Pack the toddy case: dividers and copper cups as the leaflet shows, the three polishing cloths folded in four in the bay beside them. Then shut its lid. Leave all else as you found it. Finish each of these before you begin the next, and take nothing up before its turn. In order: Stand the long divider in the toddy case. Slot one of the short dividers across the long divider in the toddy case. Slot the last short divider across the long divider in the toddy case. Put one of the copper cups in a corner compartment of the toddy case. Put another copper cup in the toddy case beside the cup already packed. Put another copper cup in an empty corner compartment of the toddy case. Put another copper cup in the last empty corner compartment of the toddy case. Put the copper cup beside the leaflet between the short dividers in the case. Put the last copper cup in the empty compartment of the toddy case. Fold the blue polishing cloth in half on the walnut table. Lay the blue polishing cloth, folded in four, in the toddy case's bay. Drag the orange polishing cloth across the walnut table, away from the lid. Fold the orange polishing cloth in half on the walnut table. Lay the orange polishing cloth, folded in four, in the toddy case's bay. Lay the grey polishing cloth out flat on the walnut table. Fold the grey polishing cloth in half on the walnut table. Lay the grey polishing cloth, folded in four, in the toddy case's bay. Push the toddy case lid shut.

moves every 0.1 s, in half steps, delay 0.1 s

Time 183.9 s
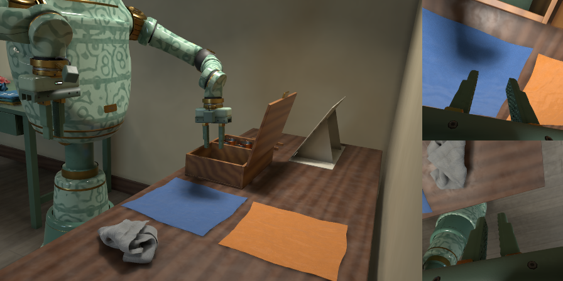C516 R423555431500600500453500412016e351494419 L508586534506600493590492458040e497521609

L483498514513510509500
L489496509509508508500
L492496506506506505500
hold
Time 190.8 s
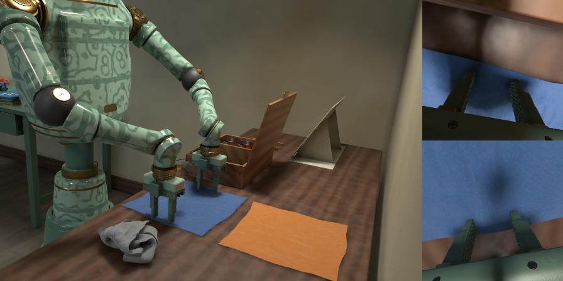C516 R475627482500600500587500451043e414543454 L505626537500600500588500452049e487539599

hold
hold
R500506500500500500494 L499506502500500500493
hold
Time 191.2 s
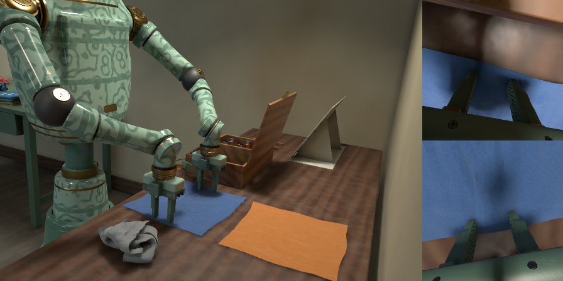C516 R475627482500600500587500451037e414543454 L505626537500600500588500452036e487539599

hold
R498504499 L502504501
R498504499500500500493 L500504500500500500495
hold
hold
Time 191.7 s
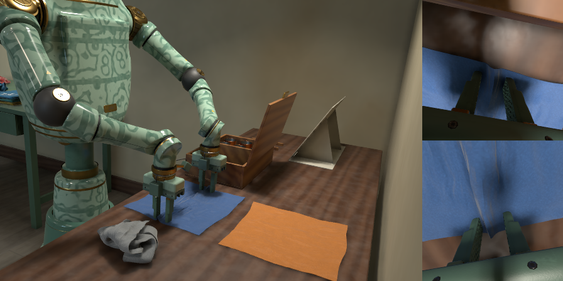C516 R475627482500600500587500451030e414543454 L505626537500600500588500452031e487539599

R500506500
R500506500500500500494 L499506502500500500493
hold
R498504499
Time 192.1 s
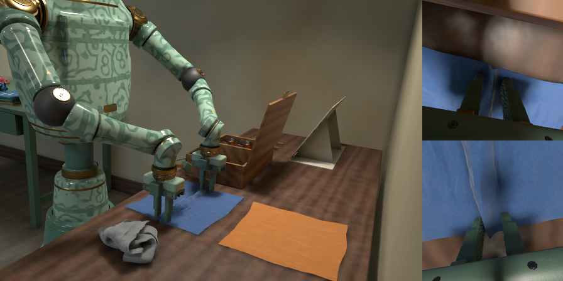C516 R475626482500600500587500451025e414543454 L505626537500600500587500452025e487539599

L502504501
R500506500500500500494 L502504501500500500494
hold
L499506502
R498504499
R498504499500500500494 L499504502500500500494
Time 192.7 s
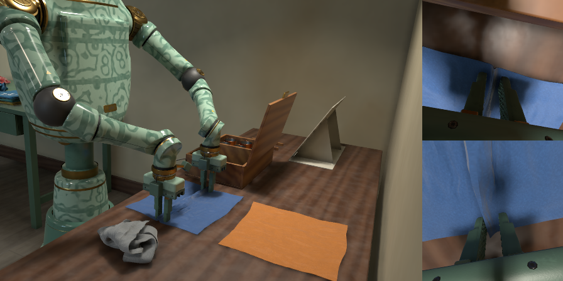C516 R475627482500600500587500451019e414543454 L505626537500600500587500452019e487539598

hold
R500506500
hold
R498504499500500500493 L500506500500500500494
R498504499500500500493 L500506500500500500494
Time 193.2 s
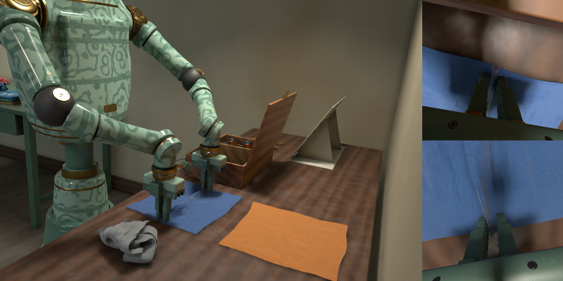C516 R475626482500600500587500451004e414543454 L505626537500600500587500451005e487539598

R498506499499500502495 L499506502500500500495
L499504502
hold
R498504499 L499506502
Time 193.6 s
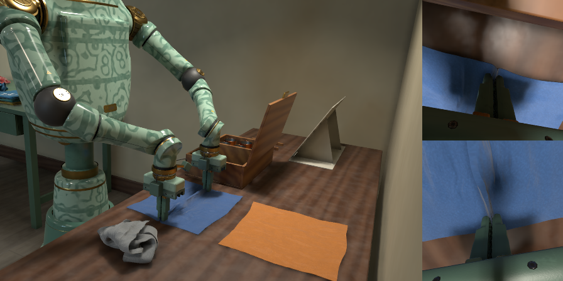C516 R475627482500600500587500451002e414543454 L505626537500600500587500451002e487539599

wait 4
R498496499 L499496502
R498486499 L499486502
R500470500 L500470500
R499458502 L500458500
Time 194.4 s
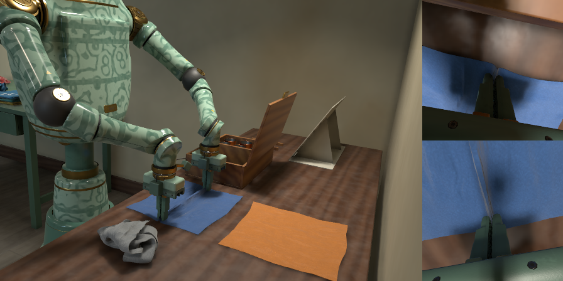C516 R475625482500600500587500451002e414542453 L505625537500600500587500451002e488538600

R499450502 L499450502
R499446502 L499446502
R497444500 L500444500
R497444500 L500444500
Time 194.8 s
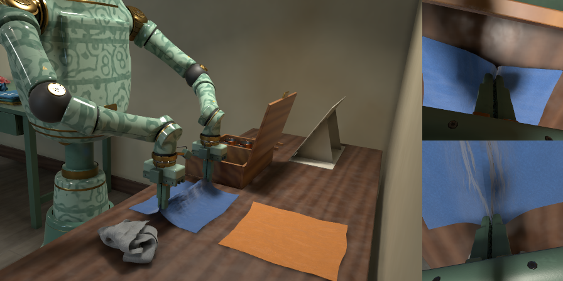C516 R475614482500600500587500451002e413538448 L505614537501600500587500452002e491533604

R500444500 L498444499
R502446501 L500444500
R504446498 L504444498
R507448495 L508448496
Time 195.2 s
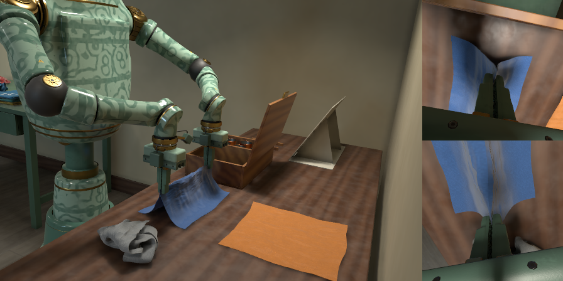C516 R475604482500600500587500451002e414534445 L505604537501600500587500452002e493530605

R514450493 L515450492
R519452490 L518452489
R524454487 L523454485
R527456486 L529456485
